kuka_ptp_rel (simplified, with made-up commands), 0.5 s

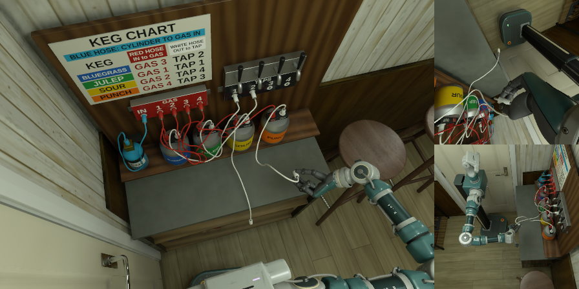R joints 24 92 -36 106 -43 64 -32, 443 -283 1054, 58 77 -26, -60 20 -77, 9, tips 15 32 124, 24 56 125, 6 57 125, -10 43 56, -22 42 51. Torso joints 758. Base. Camera 129 40 2057, 42 -5 -91, -11 -99 0

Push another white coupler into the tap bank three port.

PTP_REL {A1 14.72, A2 -15.20, A3 2.72, A4 -8.56, A5 -17.31, A6 11.39, A7 -4.43}
GRIP(0.0)
